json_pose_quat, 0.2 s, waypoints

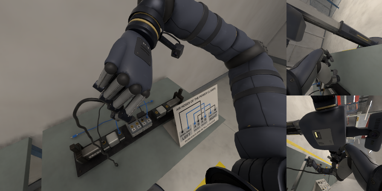R 263 6 584, -6 69 -72, -100 0 8, 2, tips 17 34 106, 18 58 108, 7 45 63, -10 43 56, -22 41 51. L 162 321 156, 29 -34 -89, 55 82 -14, 16, tips 17 -25 106, 17 -69 107, 7 -44 74, -10 -40 66, -21 -39 59. Base. Camera 128 -22 746, 68 -19 -71, -27 -96 0
{"right": {"position": [0.263, 0.006, 0.584], "rotation": [0.238, -0.645, 0.665, 0.292], "gripper": 0.002, "thumb": [0.017, 0.034, 0.106], "index": [0.018, 0.058, 0.108], "middle": [0.007, 0.045, 0.063], "ring": [-0.010, 0.043, 0.056], "little": [-0.022, 0.041, 0.051]}, "left": {"position": [0.162, 0.321, 0.156], "rotation": [0.190, 0.267, 0.936, -0.129], "gripper": 0.016, "thumb": [0.017, -0.025, 0.106], "index": [0.017, -0.069, 0.107], "middle": [0.007, -0.044, 0.074], "ring": [-0.010, -0.040, 0.066], "little": [-0.021, -0.039, 0.059]}, "base": [0.000, 0.000, 0.000]}

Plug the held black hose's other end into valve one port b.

{"right": {"position": [0.264, 0.007, 0.584], "rotation": [0.238, -0.645, 0.665, 0.293], "gripper": 0.000, "thumb": [0.019, 0.049, 0.096], "index": [0.021, 0.044, 0.100], "ring": [-0.010, 0.044, 0.055]}, "left": {"position": [0.161, 0.321, 0.156], "rotation": [0.195, 0.266, 0.935, -0.130], "gripper": 0.017, "thumb": [0.017, -0.025, 0.107], "index": [0.017, -0.069, 0.108]}, "base": [-0.015, 0.001, -0.181]}
